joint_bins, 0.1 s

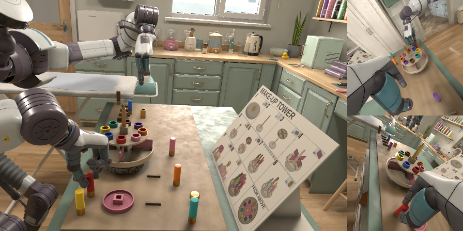R joints 122 74 -80 124 108 -59 -24, 595 -222 914, 1 4 -100, 33 94 4, 8, tips 21 37 153, 24 76 155, 8 54 93. L joints 120 70 -56 123 112 -78 -10, 567 227 1060, 0 0 -100, -39 92 1, 19, tips 21 -30 153, 23 -86 155, 9 -54 93. Torso joints 284. Camera 907 -739 1343, -19 90 -39, 97 23 7

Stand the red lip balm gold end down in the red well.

128 128 128 128 128 128 128 4 128 129 128 128 126 128 128 128 128 128 128 128 128 128 128 128 42 128 128 128 128 128 128 128 128 128 128
